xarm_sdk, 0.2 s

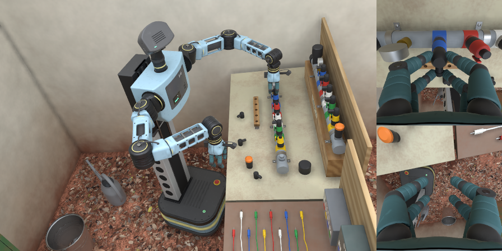R 406 -252 216, 0 0 -100, 12 -99 0, 35, tips 18 -25 131, 19 26 131, -19 25 131, -19 -25 131. L 501 345 165, -4 0 -100, 28 -96 -1, 16, tips 19 16 130, 19 -17 131, -19 -12 131, -19 12 130. Base. Camera 902 -1130 1380, -42 61 -67, 89 40 -20
right.set_servo_cartesian([405.6, -252.4, 215.7, -179.9, 0.1, 6.8])
right.set_gripper_position(263)
right.move_thumb(18.2, -25.3, 130.9)
right.move_index(18.6, 25.5, 130.9)
right.move_middle(-18.6, 25.4, 130.9)
right.move_ring(-18.6, -25.3, 131.0)
left.set_servo_cartesian([500.9, 345.3, 165.3, -179.6, 2.1, 16.3])
left.set_gripper_position(125)
left.move_thumb(18.8, 16.1, 130.2)
left.move_index(18.6, -16.5, 130.5)
left.move_middle(-18.6, -11.7, 130.7)
left.move_ring(-18.6, 12.1, 130.4)
base.move(0.0, 0.0, 0.0)

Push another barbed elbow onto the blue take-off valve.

right.set_servo_cartesian([405.9, -252.0, 215.8, -180.0, 0.1, 6.8])
right.move_thumb(18.3, -25.6, 130.9)
right.move_index(18.6, 25.9, 130.9)
right.move_middle(-18.6, 25.0, 130.9)
right.move_ring(-18.6, -25.1, 131.0)
left.set_servo_cartesian([500.5, 345.4, 157.8, -179.6, 2.2, 16.3])
left.set_gripper_position(6)
left.move_thumb(18.8, -15.9, 111.2)
left.move_index(18.6, 28.5, 95.5)
left.move_middle(-18.6, 32.3, 91.7)
left.move_ring(-18.6, -31.9, 92.4)
